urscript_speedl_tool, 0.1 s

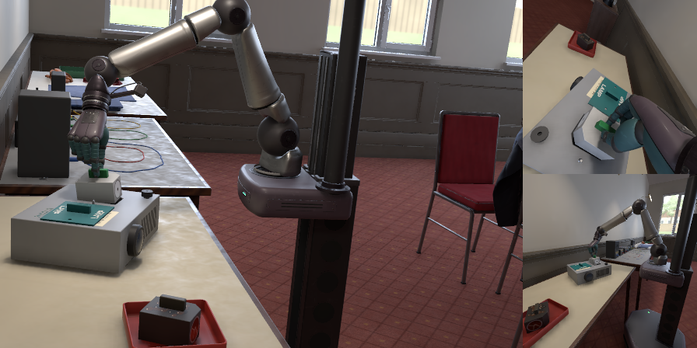R -341 375 1488, 10 99 6, -10 7 -99, 0, tips 16 36 124, 16 58 125, 7 45 63, -10 43 56, -22 42 51. Camera 539, 2 23 97, 100 -9 0

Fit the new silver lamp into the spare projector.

speedl(in_tool([-0.007, -0.004, 0.024, 0.00, 0.00, 0.00]), a=5)
rq_move(255)
set_thumb([0.000, 0.000, 0.000])
set_index([0.000, 0.000, 0.000])
set_middle([0.000, 0.000, 0.000])
set_ring([0.000, 0.000, 0.000])
set_little([0.000, 0.000, 0.000])
